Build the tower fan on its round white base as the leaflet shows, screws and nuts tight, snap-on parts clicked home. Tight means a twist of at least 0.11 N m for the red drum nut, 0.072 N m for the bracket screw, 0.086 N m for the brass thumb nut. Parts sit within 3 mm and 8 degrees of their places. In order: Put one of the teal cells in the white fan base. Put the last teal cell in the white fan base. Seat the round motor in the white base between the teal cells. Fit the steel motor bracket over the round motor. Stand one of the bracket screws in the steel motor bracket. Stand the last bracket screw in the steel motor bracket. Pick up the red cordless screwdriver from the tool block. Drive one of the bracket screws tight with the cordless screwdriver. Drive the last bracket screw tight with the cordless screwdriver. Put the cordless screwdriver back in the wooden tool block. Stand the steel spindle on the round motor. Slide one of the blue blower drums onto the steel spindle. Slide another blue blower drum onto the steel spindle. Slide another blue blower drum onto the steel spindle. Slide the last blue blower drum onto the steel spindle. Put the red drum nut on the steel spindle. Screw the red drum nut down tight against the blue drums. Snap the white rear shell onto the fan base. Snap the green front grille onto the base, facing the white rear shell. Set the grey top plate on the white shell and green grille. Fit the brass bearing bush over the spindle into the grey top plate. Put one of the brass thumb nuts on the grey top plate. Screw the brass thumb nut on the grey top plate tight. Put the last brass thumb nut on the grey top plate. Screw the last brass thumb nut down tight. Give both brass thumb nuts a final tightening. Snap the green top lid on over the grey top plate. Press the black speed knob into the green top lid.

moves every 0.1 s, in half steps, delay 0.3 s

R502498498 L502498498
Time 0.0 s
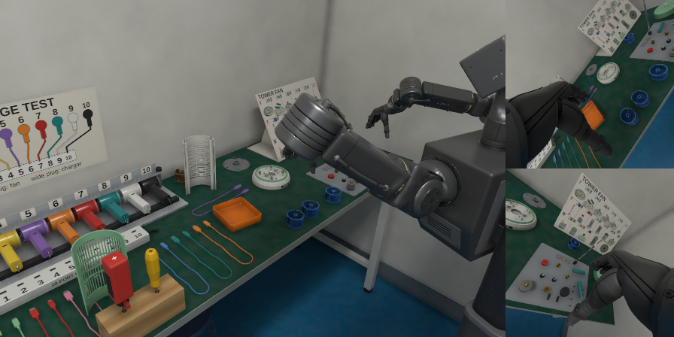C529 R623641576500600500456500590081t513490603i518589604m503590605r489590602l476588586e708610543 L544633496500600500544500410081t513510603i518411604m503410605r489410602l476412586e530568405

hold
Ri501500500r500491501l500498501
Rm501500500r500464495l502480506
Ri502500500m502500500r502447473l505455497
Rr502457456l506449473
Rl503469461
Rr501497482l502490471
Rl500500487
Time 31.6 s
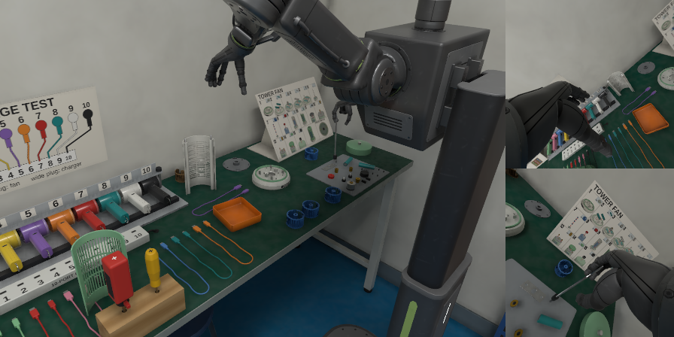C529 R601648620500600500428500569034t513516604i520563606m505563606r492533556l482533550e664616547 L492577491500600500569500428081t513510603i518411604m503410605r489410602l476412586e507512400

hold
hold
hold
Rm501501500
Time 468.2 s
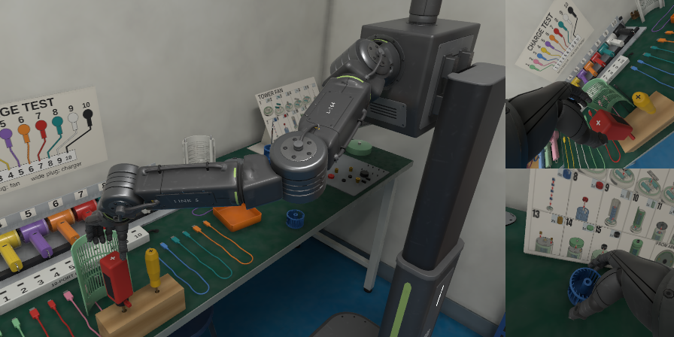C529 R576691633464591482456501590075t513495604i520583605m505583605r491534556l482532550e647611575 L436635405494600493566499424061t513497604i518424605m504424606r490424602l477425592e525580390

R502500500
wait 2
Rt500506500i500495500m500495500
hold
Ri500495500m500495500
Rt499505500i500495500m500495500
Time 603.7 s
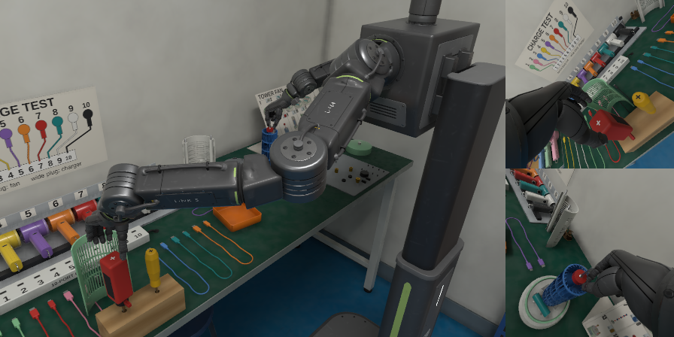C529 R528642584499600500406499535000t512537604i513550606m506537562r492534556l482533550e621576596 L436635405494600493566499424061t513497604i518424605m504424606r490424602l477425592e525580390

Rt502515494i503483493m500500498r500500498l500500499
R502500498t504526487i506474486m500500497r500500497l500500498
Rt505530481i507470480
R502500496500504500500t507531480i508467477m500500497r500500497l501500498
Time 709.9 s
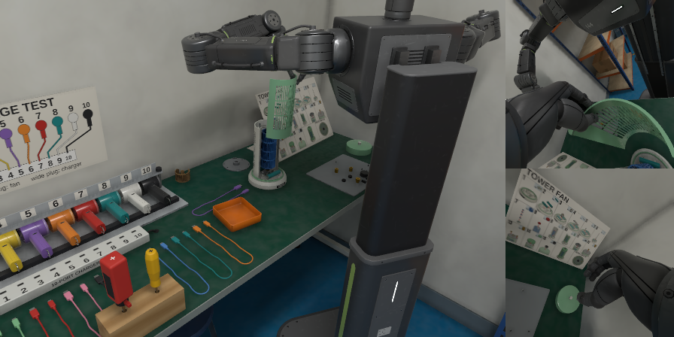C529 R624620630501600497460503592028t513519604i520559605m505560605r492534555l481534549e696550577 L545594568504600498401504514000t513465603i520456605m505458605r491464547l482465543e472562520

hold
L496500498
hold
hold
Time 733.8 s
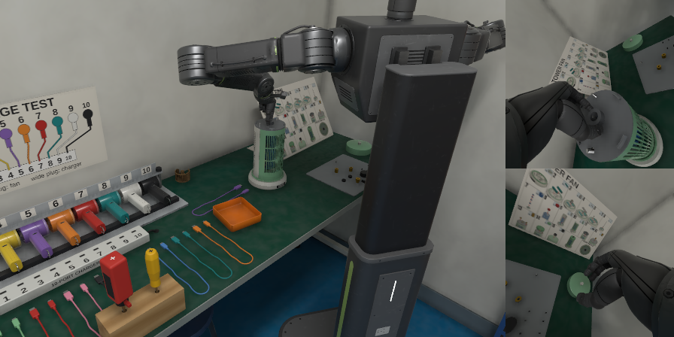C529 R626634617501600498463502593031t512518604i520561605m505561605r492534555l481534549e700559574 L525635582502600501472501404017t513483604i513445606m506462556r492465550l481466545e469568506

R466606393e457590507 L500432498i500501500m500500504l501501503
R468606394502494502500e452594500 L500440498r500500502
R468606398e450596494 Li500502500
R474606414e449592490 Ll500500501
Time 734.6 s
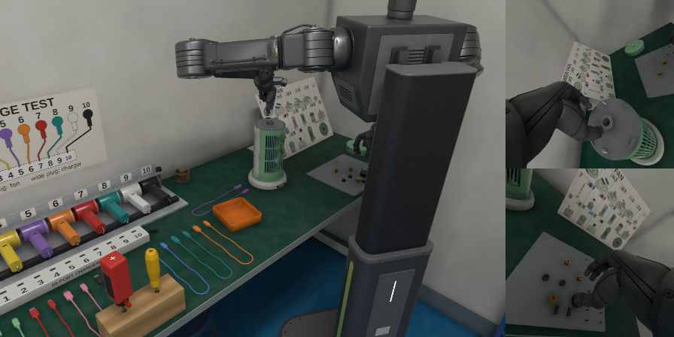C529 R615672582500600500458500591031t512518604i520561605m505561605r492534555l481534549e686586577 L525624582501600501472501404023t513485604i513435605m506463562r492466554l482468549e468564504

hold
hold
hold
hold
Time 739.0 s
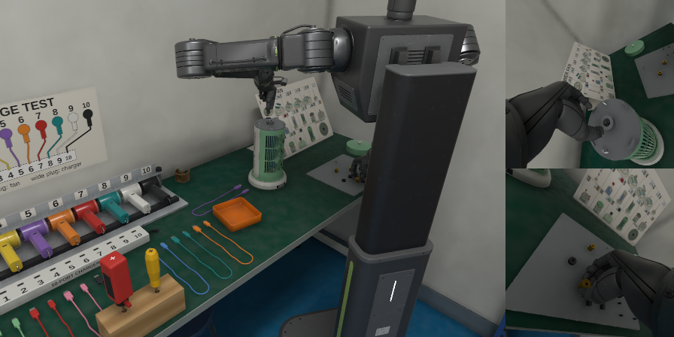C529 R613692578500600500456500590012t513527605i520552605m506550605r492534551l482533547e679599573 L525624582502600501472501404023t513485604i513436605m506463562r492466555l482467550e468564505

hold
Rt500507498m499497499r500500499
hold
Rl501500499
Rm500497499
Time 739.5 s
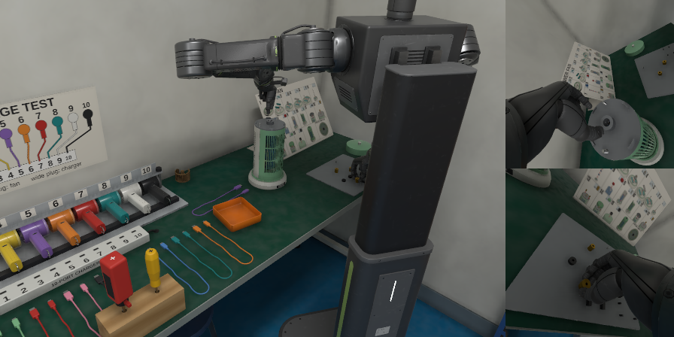C529 R613692578500600500456500590012t513527605i520552605m506550605r492535550l482534546e679599573 L525624582502600501472501404023t513485604i513436605m506463562r492466555l482467550e468564504

hold
hold
R502484498
R502468498
R502444498
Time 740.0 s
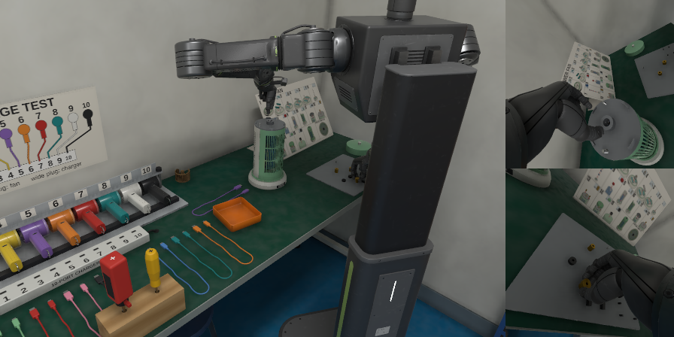C529 R613692578500600500456500590011t513527604i520552605m505550605r492535550l482534545e679599573 L525624582502600501472501404023t513485604i513436605m506463562r492466555l482467550e468564504

R502430500e523462513
R500444498e517468512
hold
R500488498t500507498m500496499
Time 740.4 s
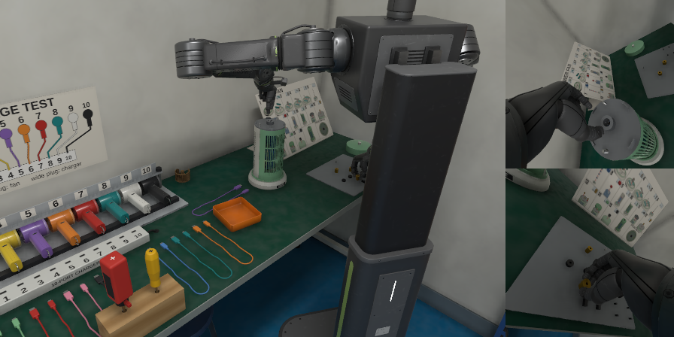C529 R613689578500600500456500590012t513527604i520552605m505550605r492535550l482534545e680597574 L525624582502600501472501404023t513485604i513436605m506463562r492466555l482467550e468564504

Rt500505499m500497499
hold
hold
B498499505
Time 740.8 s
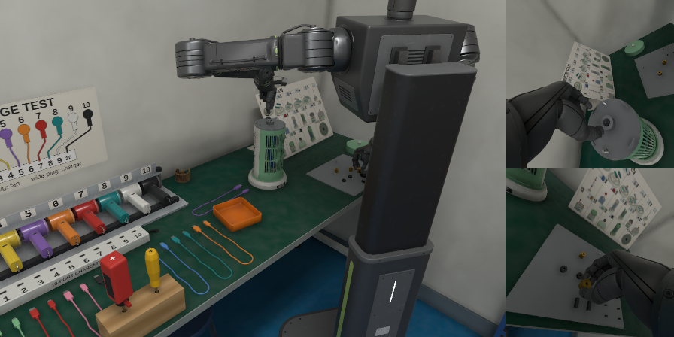C529 R613681578500600500456500590011t513527604i520552605m505550605r492535550l482534545e682593575 L525624582502600501472501404023t513485604i513436605m506463562r492466555l482467550e468564505

B492496518
B484492535
R503496492502500502500 B477489550
R505496493 B473487558
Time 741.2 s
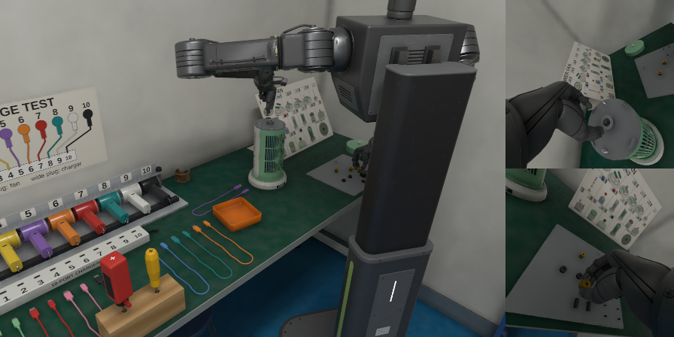C529 R613681578500600500456500590012t513527605i520552605m505550605r492535550l482534545e682593575 L524624582502600501472501404023t513485604i513436605m506463562r492466555l482467550e469564504

B473486559
B476488552
B482491540
R499502506 L499502508498500500500 B490495523
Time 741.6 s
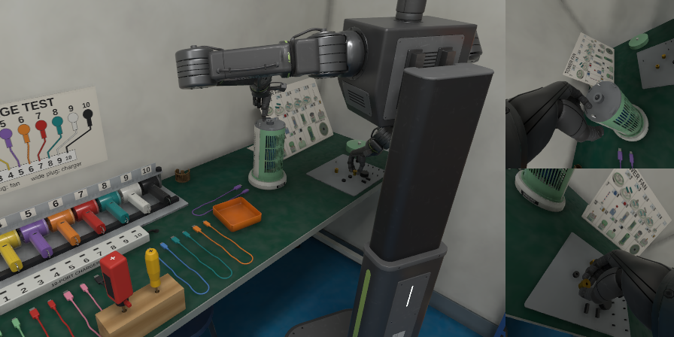C529 R607681571500600500444500583012t513527605i520552605m505550605r492535550l482534545e677593578 L519624563501600501486501401023t513485604i513436605m506463562r492466555l482467550e475564477

hold
hold
hold
hold
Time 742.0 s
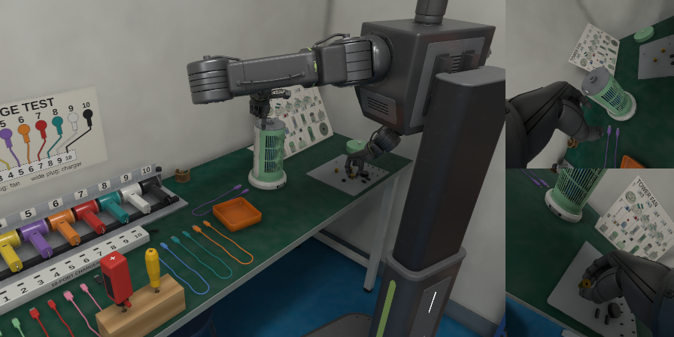C529 R604681564499600500434499575012t513527605i520552605m505550605r492535550l482534545e671593580 L517624545501600501498501400023t513485604i513436605m506463562r492467555l482467550e483564456

hold
Rt499506499
hold
hold
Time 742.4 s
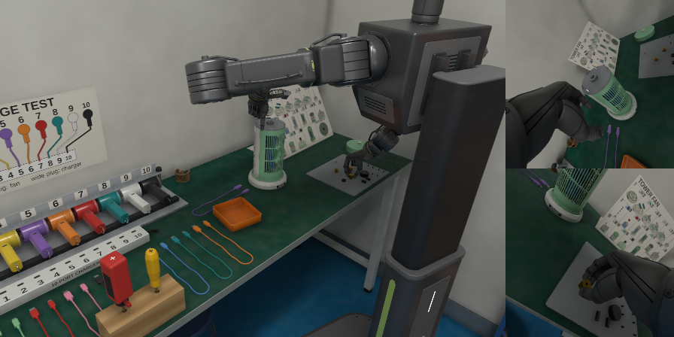C529 R603681565500600500434500575012t513527605i520552605m505550605r492535550l482534545e671593580 L516624546502600501498501400023t513485604i513436605m506463562r492467555l482467550e483564456

L500500500
hold
hold
hold
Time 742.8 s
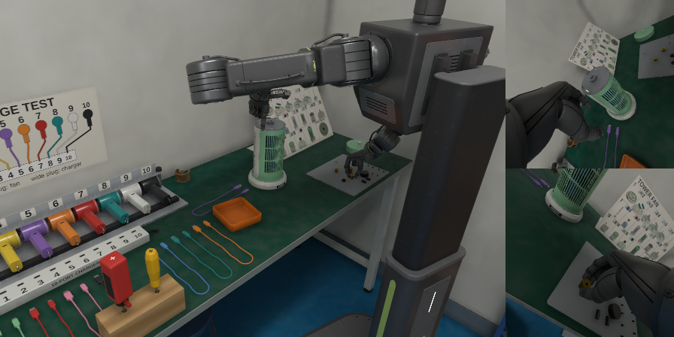C529 R603681565499600500434500575012t512527605i520552605m505550605r492535550l482534545e671593580 L517624546501600501498501400023t513485604i513436605m506463562r492467555l482467550e483564456

R484458502500498500500
R465416508500494500500e491458525
R448382510500492500500e486442535
R444370510500490500500e480436536
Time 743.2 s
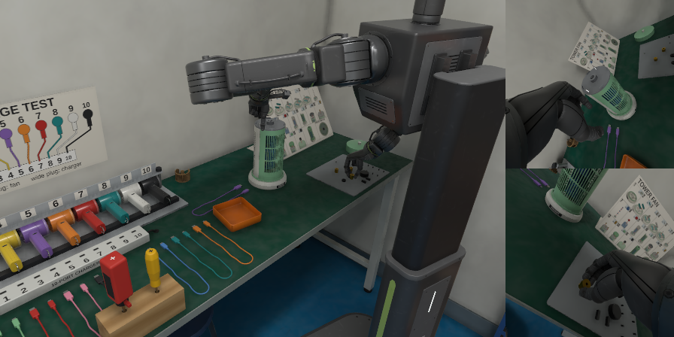C529 R603681565499600500434500575012t512527605i520552605m505550605r492535550l482534545e671593580 L517624546501600501498501400023t513485604i513436605m506463562r492467555l482467550e483564456

R443368509500490500500t500507498e478432536
R443366509500490500500t500508497e472430533
R443366509500490500500m500496498r500501499e468428530
R443366509500490500500i500497499l500501499e466426528
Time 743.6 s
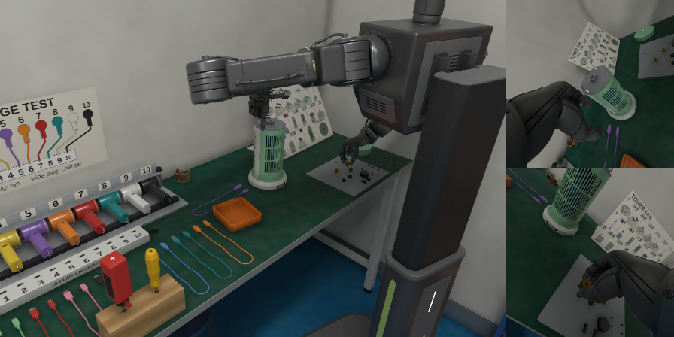C529 R596665567499600500432499573012t512527605i520552605m505550605r492535550l482534545e670585585 L517624546501600501498501400023t513485604i513436605m506463562r492467555l482467550e483564456

R442368511500490498500t500507498e463422526
R438374511500490498500e457422523
R428392514500490500500e446430518
R411416518500490500500
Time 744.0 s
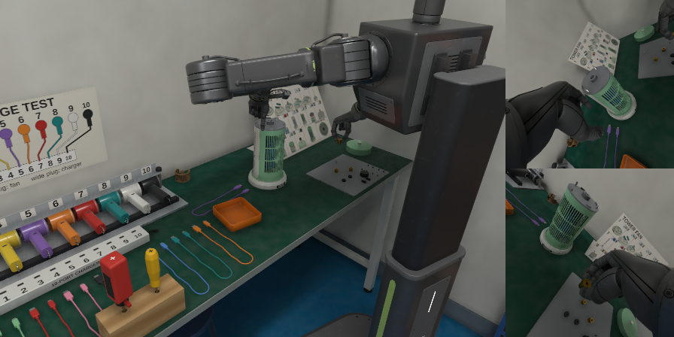C529 R587644569499600500428499569011t512528604i520552605m505550605r492535549l482534545e665574590 L517624546501600501498501400023t513485604i513436605m506463562r492467555l482467550e483564456

R391446521500492500500
R376470524500492500500
R366486526500492500500
R362494528500490502500e391496487
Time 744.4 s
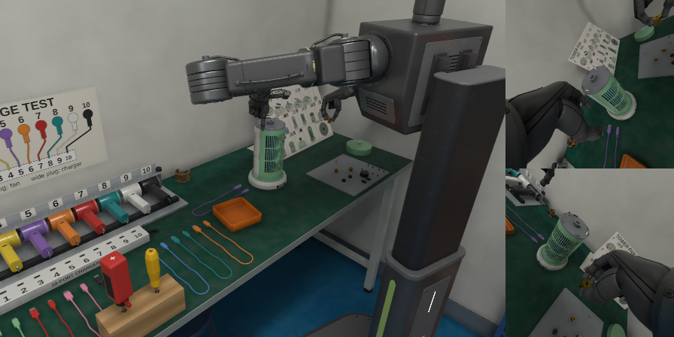C529 R575626571500600500424500565011t512528604i520552605m505550605r492536549l482535544e657563593 L517624546501600501498501400023t513485604i513436605m506463562r492467555l482467550e483564456

R360498528500490502500e386500478
R362500528502490502500e390500473
R366502526502492502500e391510465
R378508526502492504500e402514462
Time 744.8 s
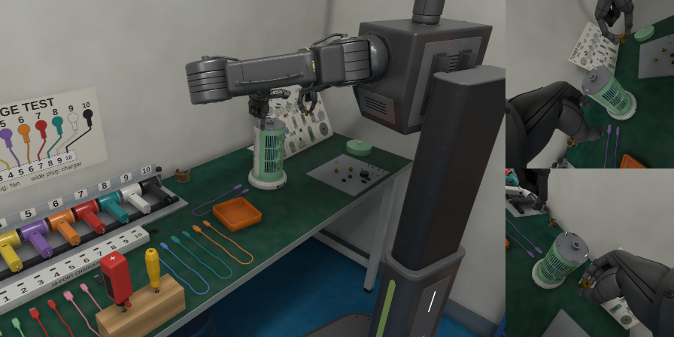C529 R554622576501600500421501561011t512528604i520552605m505550605r492536549l482535544e640560593 L516624546501600501498501400023t513485604i513436605m506463562r492467555l482467550e483564456

R413526518
R448542512
R479538506
hold
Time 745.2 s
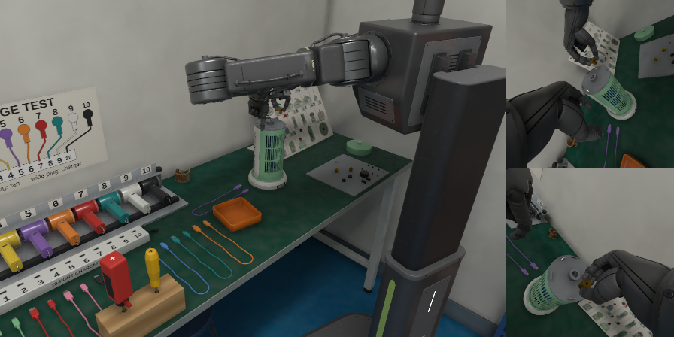C529 R532623580501600500418501557011t512528604i520552605m505550605r492536549l482535544e622561588 L516624546501600501498501400023t513485604i513436605m506463562r492467555l482467550e483563456

hold
hold
hold
Rt501507498i499497499
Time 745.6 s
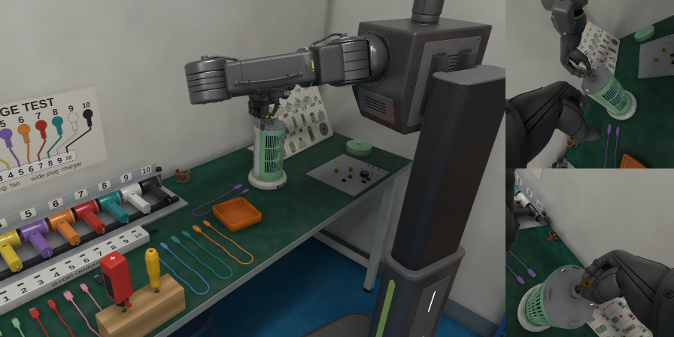C529 R525628582500600500417500556011t512528604i520552605m505550605r492536549l482535544e616564585 L516624546501600501498501400023t513485604i513436605m506463562r492467555l482467550e483564456

hold
hold
R506500499t501506499
Rt500505499m500497499
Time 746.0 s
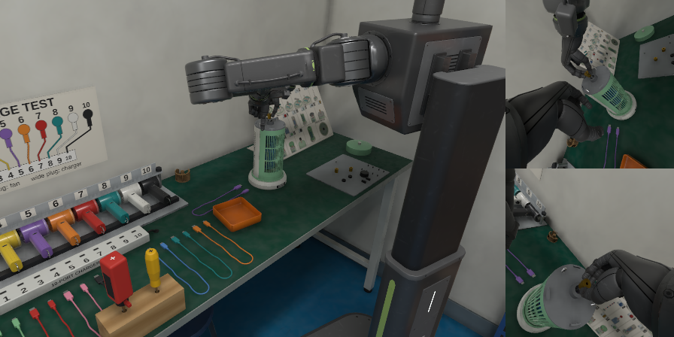C529 R525628582500600500417500556011t512528604i520552605m505550605r492536549l482535544e616565585 L516624546501600501498501400023t513485604i513436605m506463562r492467555l482467550e483564456

Ri499498500r500500501l500499501
Rr500499501
hold
hold
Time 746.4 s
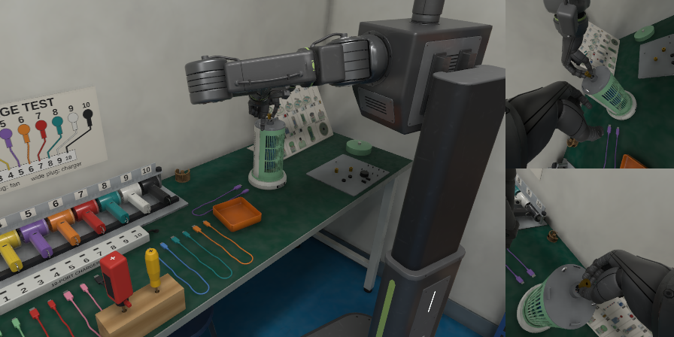C529 R525629582500600500417500556011t513527605i520552605m505550605r492536549l482535544e616565585 L516624546501600501498501400023t513485604i513436605m506463562r492467555l482467550e483564456

R504496500500500498500
R506496501
R506496501
hold
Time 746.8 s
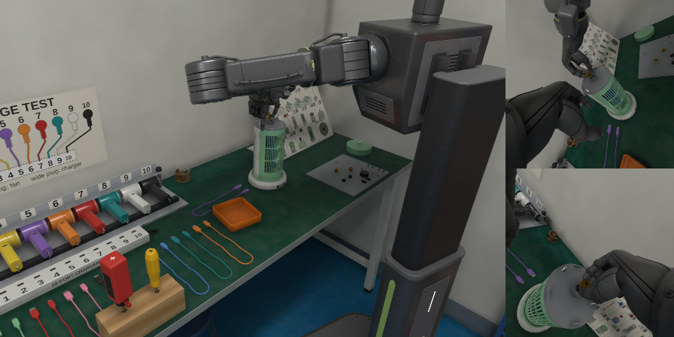C529 R525629582500600500417500556012t513527605i519553605m505550605r492535550l482534545e616565585 L516624546501600501498501400023t513485604i513436605m506463562r492467555l482467550e483564456

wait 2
R504500500
R504504500500498500500
R504508500
R504510498
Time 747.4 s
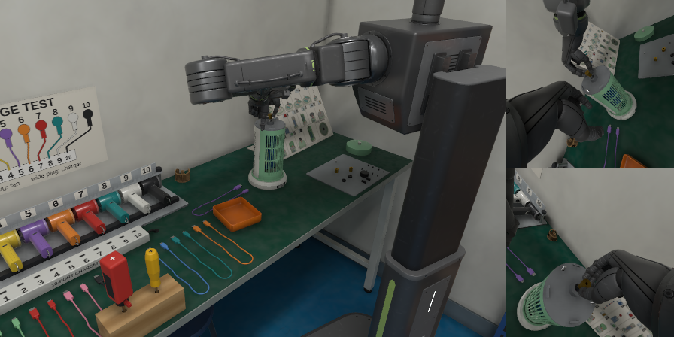C529 R525628582501600500417501556012t513527605i519553605m505550605r492535550l482534545e616565585 L516624546501600501498501400023t513485604i513436605m506463562r492467555l482467550e483564456

R502512498
R502512498
R502512498
R504510498
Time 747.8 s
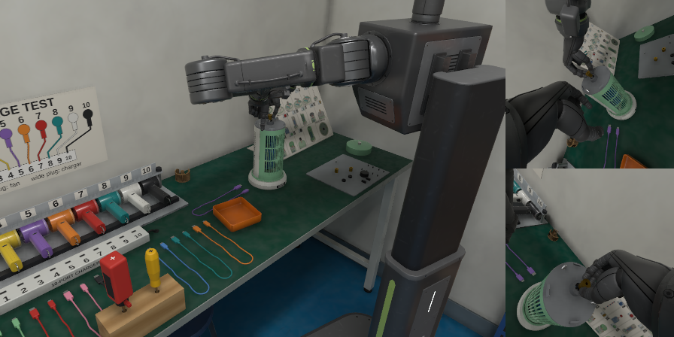C529 R525630582501600500417501555012t513527605i519553605m505550605r492535550l482534545e617565585 L516624546501600501498501400023t513485604i513436605m506463562r492467555l482467550e483564456

R504508500t498505499i500497499m500498500
hold
hold
R504498498t500507498m500498499
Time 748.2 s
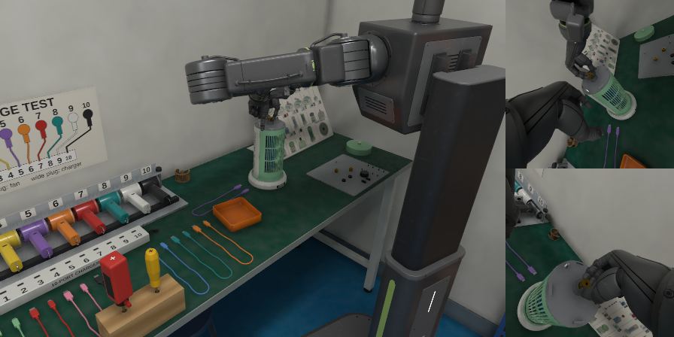C529 R525632582501600500417501555012t513527605i519553605m505550605r492535550l482534545e616567585 L516624546501600501498501400023t513485604i513436605m506463562r492467555l482467550e483564456

hold
hold
Rm500497499
hold
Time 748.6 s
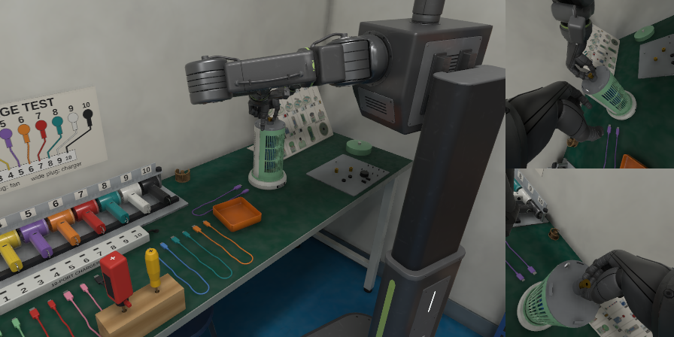C529 R525632582501600500417501555012t512527605i520552605m505550606r492535550l482534545e616567585 L516624545501600501498501400023t513485604i513436605m506463562r492467555l482467550e483564456

hold
Rt501505498
R502500500
R502502500500502500500
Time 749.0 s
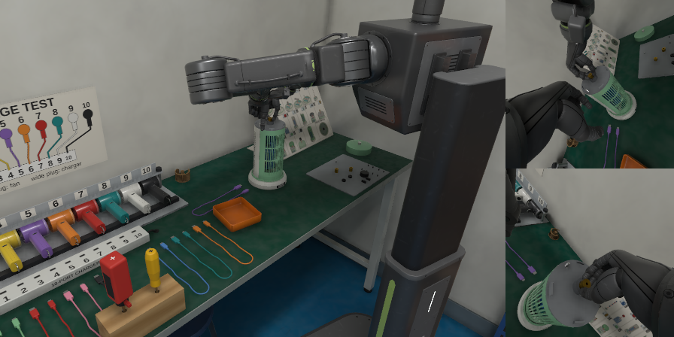C529 R525632582501600500417501555011t512527605i520552605m505551606r492535550l482534545e616567585 L516624546501600501498501400023t513485604i513436605m506463562r492467555l482467550e483564456

R502504498t500505499m500498499
R502504498
hold
Rt500507498
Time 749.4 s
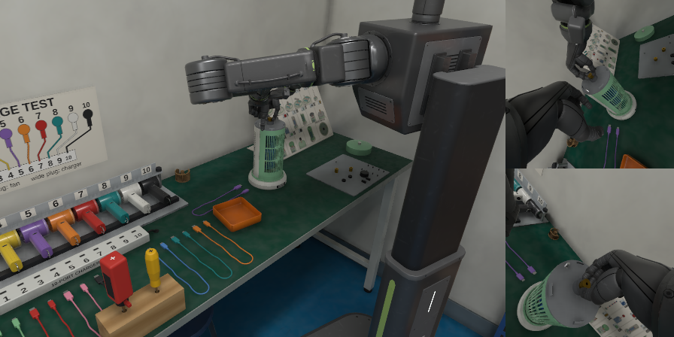C529 R525632582501600500417501556012t513527604i520552605m505550605r492535550l482534545e616567584 L516624546501600501498501400023t513485604i513436605m506463562r492467555l482467550e483564456

R502498500t500508498m500498500
R504498498r500501499l500501499
Rt500508498i500497499
hold
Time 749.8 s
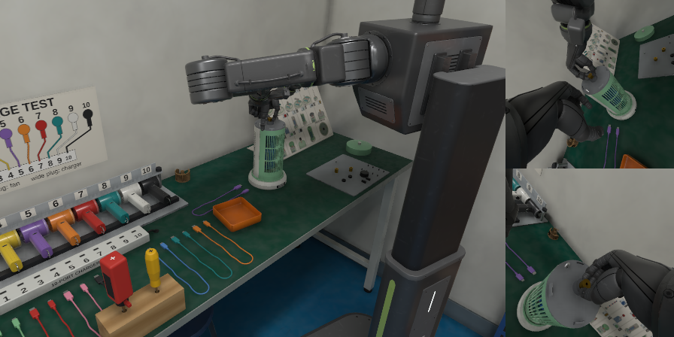C529 R525632582501600500417501556012t512526605i520552605m505550605r492535550l482534545e616567584 L517624546501600501498501400023t513485604i513436605m506463562r492467555l482467550e483564456

hold
hold
Rt500507498i499497499m500497499
Rt500503499i499499499m500499499
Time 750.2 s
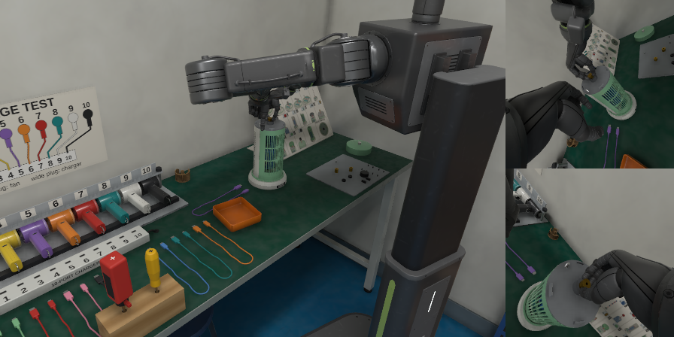C529 R525632582501600500417501556011t513527604i520552605m505550605r492536549l482535544e616567584 L516624546501600501498501400023t513485604i513436605m506463562r492467555l482467550e483564456

Rt500499500i500501500m500500499
Rm500501500
Rt500499500i500502500m500502500
Rt500498500i500502500m500503501
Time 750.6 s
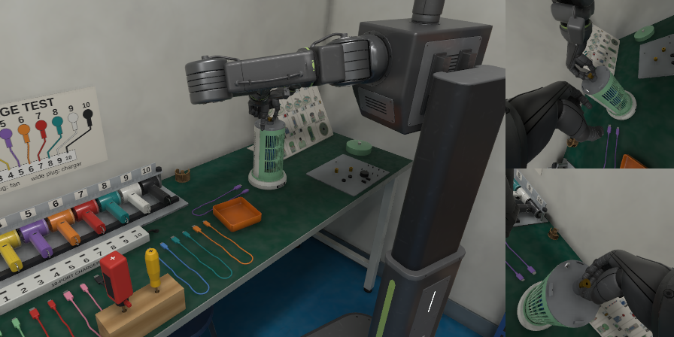C529 R525632582501600500417501556012t513527604i520552605m505550605r492536549l482535544e616567584 L516624546501600501498501400023t513485604i513436605m506463562r492467555l482467550e483564456

Rt500497500i500504500m500504501
Rt500495500i500505501m500509501r500500502l500499502
Ri500503500m500509500
Rm500507500r500498503
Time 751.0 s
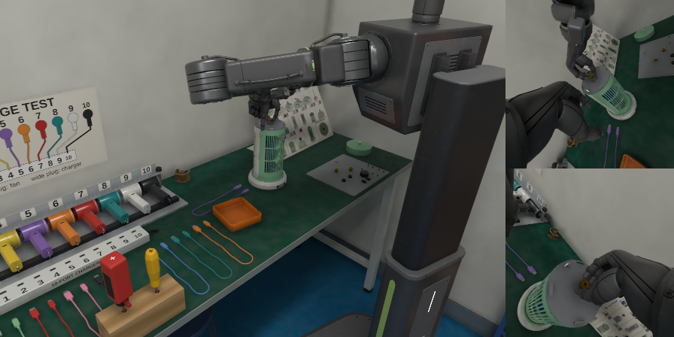C529 R525632582501600500417501556016t512524605i520554605m505552605r492536549l482535544e616567584 L516624546501600501498501400023t513485604i513436605m506463562r492467555l482467550e483564456

Rm500501500r500498503l501498503
Ri500501500m500498500r499500503l501499503
Rr500500503l501499502
Rr500500502l500500501
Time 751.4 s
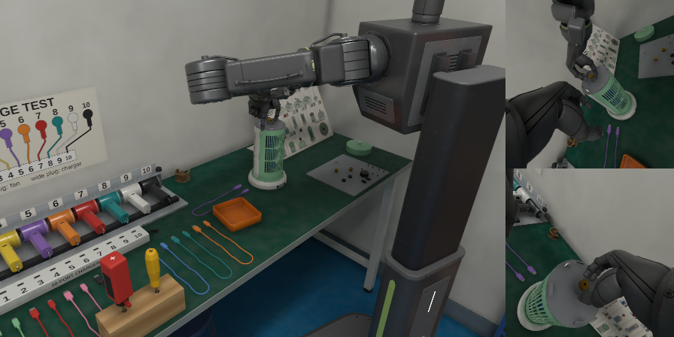C529 R525632582501600500417501556026t512520605i520558605m505561605r492534551l482534546e616567584 L516624546501600501498501400023t513485604i513436605m506463562r492467555l482467550e483564456

Rl500500501
R504490498r500500501
R504474498
R504452500
R502432500
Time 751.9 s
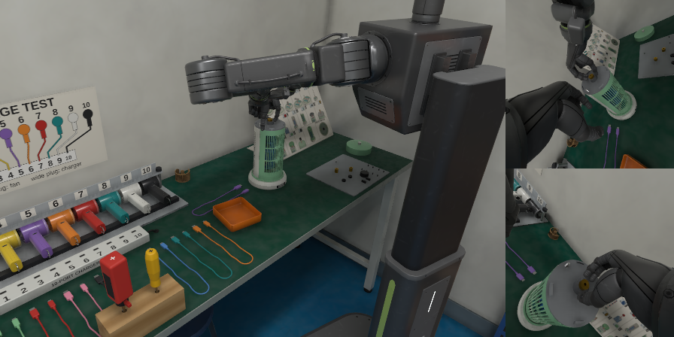C529 R525632582501600500417501556026t512520605i520559605m505559605r492534555l482532549e616567584 L516624546501600501498501400023t513485604i513436605m506463562r492467555l482467550e483564456

R502438498
R504458498
hold
hold
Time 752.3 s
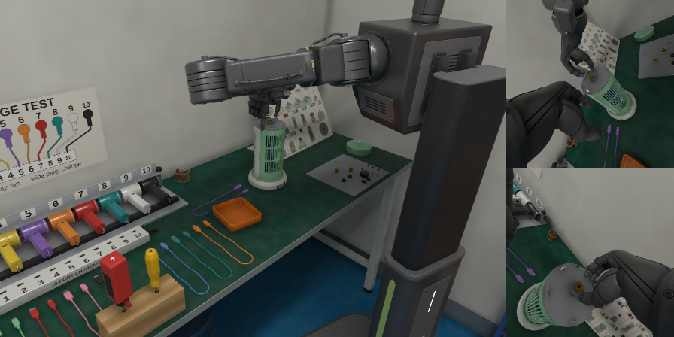C529 R525626582501600500417501556026t512520605i520559605m505559605r492534555l482533550e617564585 L516624546501600501498501400023t513485604i513436605m506463562r492467555l482467550e483564456

hold
hold
hold
Rt500496501i499505502m500496498
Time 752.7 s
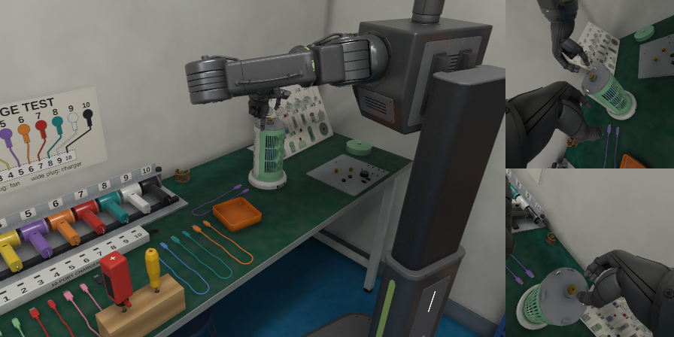C529 R525621582501600500417501556026t512520605i520559605m505559605r492534555l482533550e617562586 L516624546501600501498501400023t513485604i513436605m506463562r492467555l482467550e483564456

Rt500486501i497516502m499485487
Rt500477500i496524500m499479472
Rt500475498i495523497m500484465
Rt500482497i495515496m501493475
Rm501500487
Ri498502499m500500494
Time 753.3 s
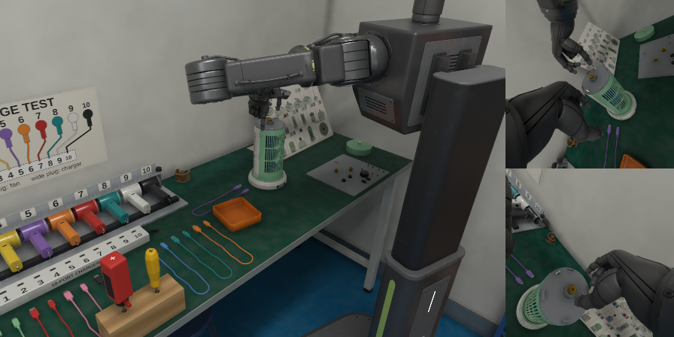C529 R525621582501600500417501556039t512507606i518575607m504543591r492534555l482533550e617562586 L516624546501600501498501400023t513485604i513436605m506463562r492467555l482467550e483564456

hold
hold
hold
hold
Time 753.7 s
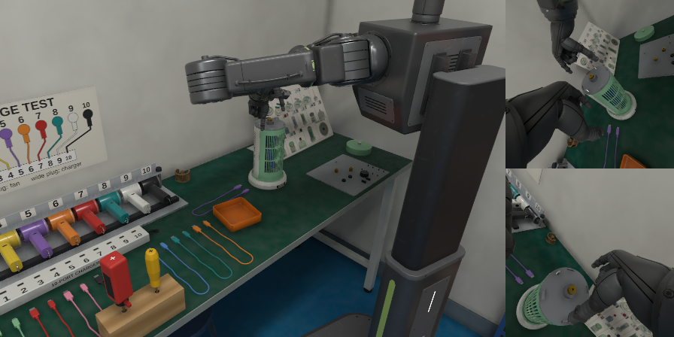C529 R525621582501600500417501556060t512490603i513589603m505537564r492534555l482533550e617562586 L516624546501600501498501400023t513485604i513436605m506463562r492467555l482467550e483564456

hold
R547498510t500509502i500491502e540490519
R592498521t500514502i500485502
R627498529t500516501i500484501
R643498531t500512500i500488500
R647498531t500510500i500489500e640488529
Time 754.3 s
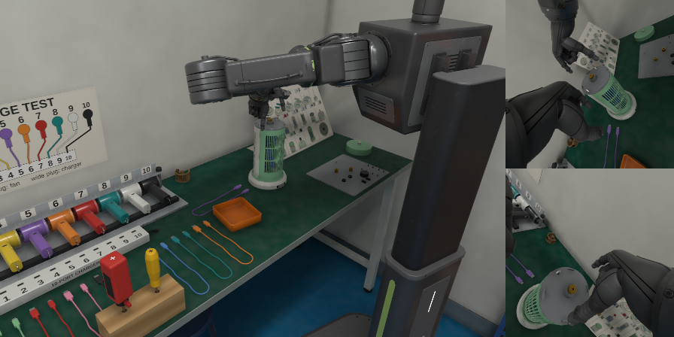C529 R527621582501600500417501556058t512491603i513587604m505536563r492534555l482533550e619561587 L516624546502600501498501400023t513485604i513436605m506463562r492467555l482467550e483564456

R645500531t500512500i500488500e637490516
R641506531498500500500t500503500i500497500e638490506
R636514528t501506499i501496499m501500498r500500499e633498496
R620540524t501500500i500497500m501500500r499500500e614514489
